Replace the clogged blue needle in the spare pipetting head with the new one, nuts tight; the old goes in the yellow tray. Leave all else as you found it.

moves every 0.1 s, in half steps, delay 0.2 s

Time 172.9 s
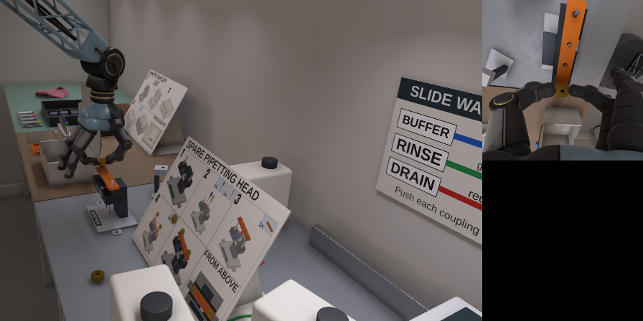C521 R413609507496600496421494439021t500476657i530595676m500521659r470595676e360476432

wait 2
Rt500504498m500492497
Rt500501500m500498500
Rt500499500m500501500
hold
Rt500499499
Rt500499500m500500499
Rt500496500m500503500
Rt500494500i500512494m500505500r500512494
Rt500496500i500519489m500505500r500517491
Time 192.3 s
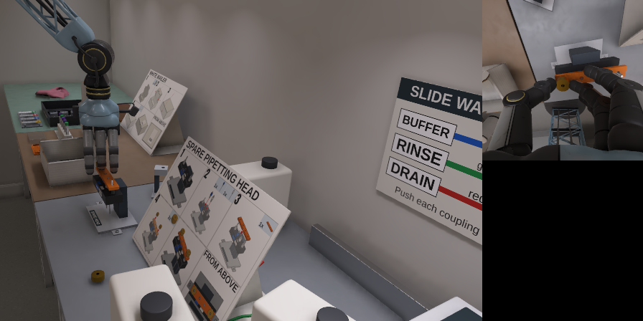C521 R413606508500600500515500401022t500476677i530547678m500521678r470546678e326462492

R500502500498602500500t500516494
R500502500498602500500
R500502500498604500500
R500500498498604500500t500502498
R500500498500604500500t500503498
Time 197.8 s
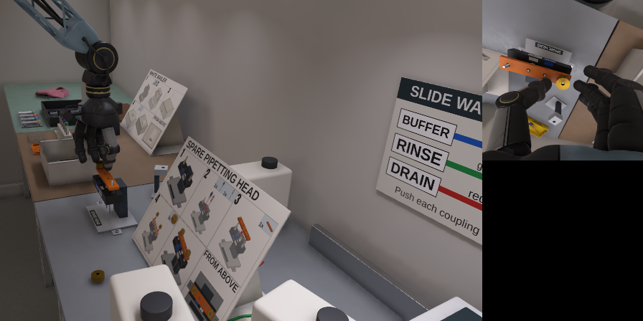C521 R413605507500600500417500556041t500467676i530547678m500531678r470546678e346463448

R500500500502398500500
R500502500502398500500
R500502502500398500500
R498504502500398500500
R500502500500422500500
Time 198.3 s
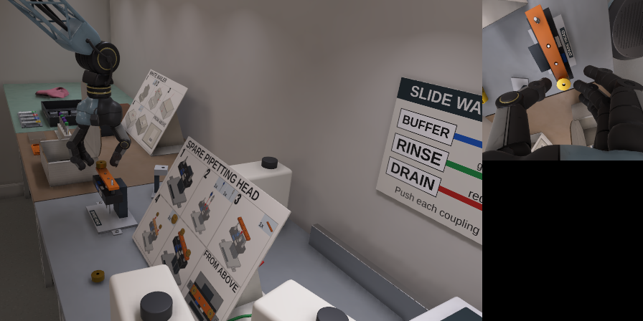C521 R413605508500600500402500479041t500467676i530547678m500531678r470546678e351466440

R500502500500460500500
hold
hold
hold
Rt500512500m500489501
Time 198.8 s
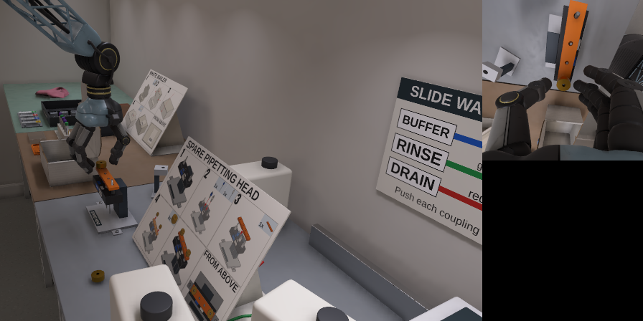C521 R413606508500600499421500439041t500467676i530547678m500531678r470546678e355470434

Rm500484497
Rm500484496
Rm500481493
Rt500505500m500481493
Rt500508499
Rt500511498
Rt500514497
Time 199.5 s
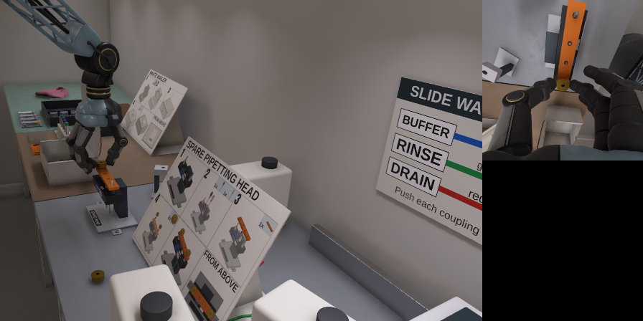C521 R413606507500600499421500439023t500476677i530547678m500522677r470546678e354470434

Rt500515496
Rt500517494
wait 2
R498500498500540500500
R498500498500580500500
R498500498500602500500
R498500498500604500500
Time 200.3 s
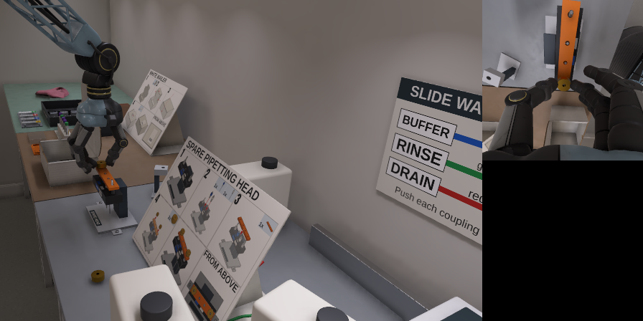C521 R413606508500600500408500461022t500479677i530547678m500524678r470546678e353468437

R498500500500604500500
R498500500500604500500
R498500500500604502500
R498500500500604502500
R498500502498604500500
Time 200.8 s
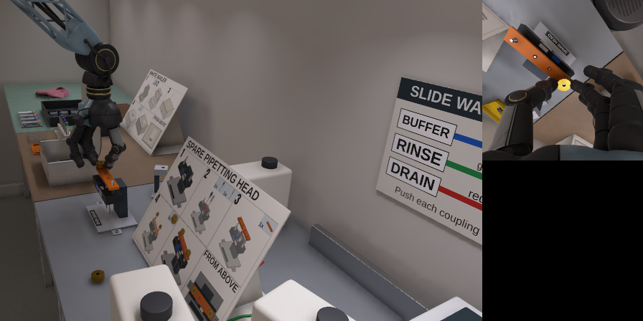C521 R413606507500600500408500540022t500479677i530547678m500524678r470546678e348464445

R498500502498604500500
R498500502498604500500
R500500502500604500500t500501499
R500500504500604500500t500501498
R500502502500604500500t500502497
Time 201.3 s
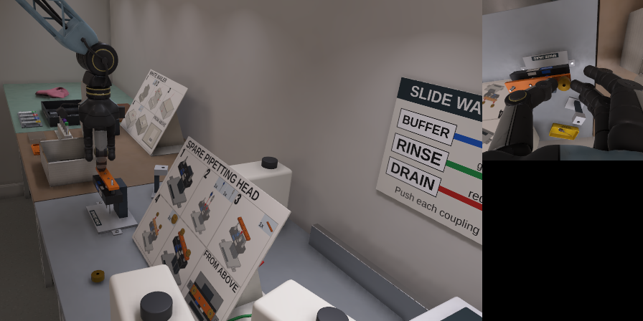C521 R413606507500600500484500599022t500478677i530547678m500524678r470546678e342461457

R500502498498602500500t500506496
R500500498498602500500t500511495
R498500498498604500500t500515495
R498500498498604500500
R498500498498602500500
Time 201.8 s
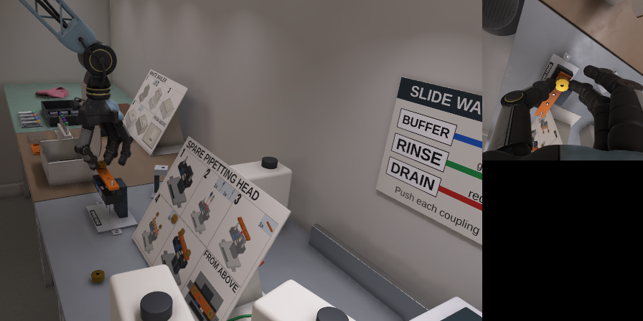C521 R413606508500600500567500574022t500475675i530547678m500521677r470546678e337460467

R500500500500602498500
R500500500500604498500t500505501
R500500500498604500500t500507501
R500500500498602502500t500510501
R500500500498602500500t500514499
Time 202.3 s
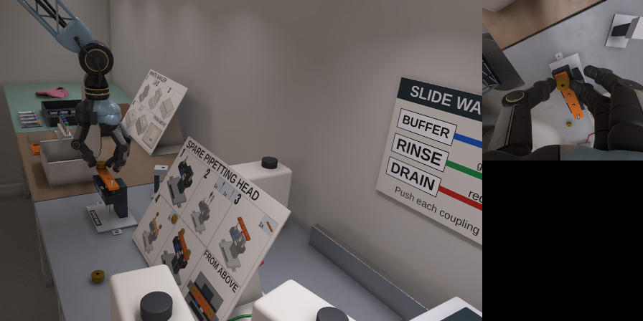C521 R413606508500600500600500493023t500476677i530547678m500522677r470546678e332459476

R498502500498602500500t500517496
R500502500498604498500t500519492
R502504500498604498500
R502502498498604498500
R502502498498602500500
